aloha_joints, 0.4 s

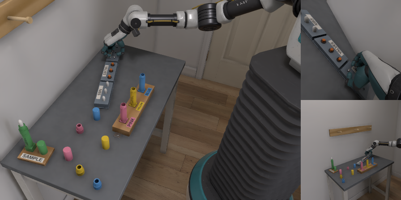R joints 23 45 60 50 -53 -14, 492 -605 33, 0 1 -100, 99 -17 0, 13, tips 18 28 107, 17 67 108, 6 44 74, -10 40 66, -21 39 59. Torso joints 343. Base. Camera 817 430 833, -32 -63 -71, -91 41 5
[0.402, 0.793, 1.053, 0.876, -0.924, -0.242, 0.13, 0.018, 0.028, 0.107, 0.017, 0.067, 0.108, 0.006, 0.044, 0.074, -0.010, 0.040, 0.066, -0.021, 0.039, 0.059, 0.343, 0.000, 0.000, 0.000]

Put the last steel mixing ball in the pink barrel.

[0.422, 0.770, 0.999, 0.872, -0.898, -0.281, 0.14, 0.018, 0.027, 0.106, 0.017, 0.067, 0.108, 0.006, 0.044, 0.074, -0.010, 0.040, 0.066, -0.021, 0.039, 0.059, 0.343, 0.000, 0.000, 0.000]
